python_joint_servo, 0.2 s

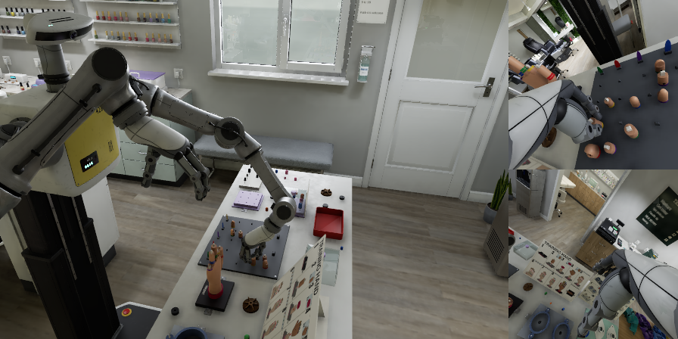R joints 69 75 -25 117 -100 102 -128, 514 -260 573, 0 0 -100, 100 0 0, 104, tips 9 -10 133, 25 112 135, 7 113 135, -11 113 131. L joints 70 24 -123 41 -26 71 35, 582 133 31, 0 0 -100, 85 52 0, 10, tips 16 -35 134, 25 -57 135, 7 -65 136, -11 -43 70. Torso joints 886. Base. Camera 811 -812 951, -20 85 -49, 97 24 1
right.servo_j([1.210, 1.309, -0.431, 2.047, -1.744, 1.779, -2.226])
right.gripper.move(0.104)
right.move_thumb(0.009, -0.010, 0.133)
right.move_index(0.025, 0.112, 0.135)
right.move_middle(0.007, 0.113, 0.135)
right.move_ring(-0.011, 0.113, 0.131)
left.servo_j([1.214, 0.424, -2.145, 0.713, -0.448, 1.235, 0.617])
left.gripper.move(0.010)
left.move_thumb(0.016, -0.035, 0.134)
left.move_index(0.025, -0.057, 0.135)
left.move_middle(0.007, -0.065, 0.136)
left.move_ring(-0.011, -0.043, 0.070)
torso.move(0.886)
base.move(0.000, 0.000, 0.000)

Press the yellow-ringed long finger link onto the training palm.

left.servo_j([1.217, 0.426, -2.144, 0.717, -0.448, 1.236, 0.618])
left.gripper.move(0.000)
left.move_thumb(0.017, -0.040, 0.133)
left.move_index(0.025, -0.056, 0.135)
left.move_middle(0.007, -0.062, 0.135)
left.move_ring(-0.011, -0.043, 0.067)
